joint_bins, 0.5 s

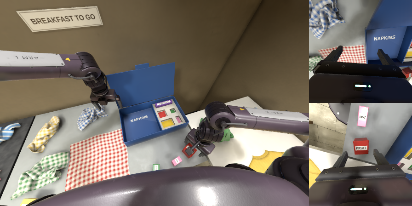R joints 65 73 -89 144 -82 -22 36, 250 -233 100, 0 0 -100, 83 55 0, 80. L joints 121 31 -135 99 -59 22 154, 509 192 183, 0 0 -100, 0 -100 0, 110. Torso joints 766. Base. Head -8 52. Camera 129 -11 670, 61 -9 -79, -14 -99 0

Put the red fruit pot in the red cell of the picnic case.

122 119 99 106 158 104 111 186 128 128 128 128 128 128 128 255 128 128 128 128 128 128
